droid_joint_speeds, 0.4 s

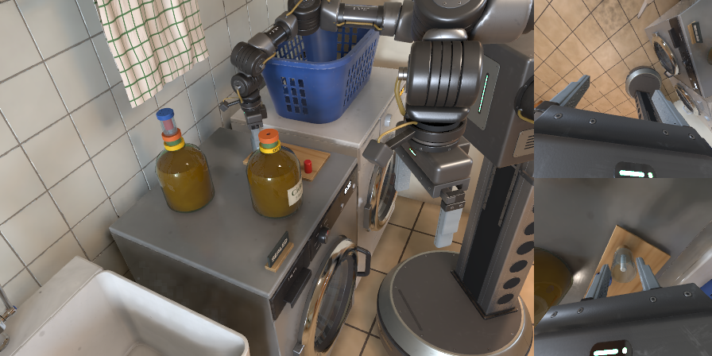R joints 101 29 -119 70 -72 17 -48, 623 -333 92, 0 0 -100, -1 -100 0, 46. L joints -24 147 30 87 -84 50 118, 479 435 421, 0 0 -100, 0 -100 0, 110. Torso joints 750. Base. Camera 736 831 857, -9 -78 -63, -97 20 -12

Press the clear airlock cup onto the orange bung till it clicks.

[0.02, 0.00, 0.00, 0.00, -0.02, 0.01, 0.00, 0.75, 0.00, 0.00, 0.00, 0.00, 0.00, 0.00, 0.00, 0.00, 0.000, 0.000, 0.000, 0.000]
